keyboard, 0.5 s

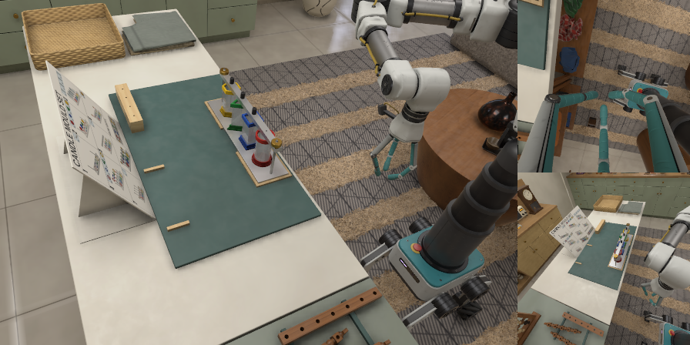R 438 769 755, 0 100 0, 98 0 19, 24, tips 0 -20 199, 15 9 199, -15 9 199. Base. Camera 1664, 7 73 68, 99 -10 0

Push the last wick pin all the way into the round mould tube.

> a5 f53 w11 q20 z6
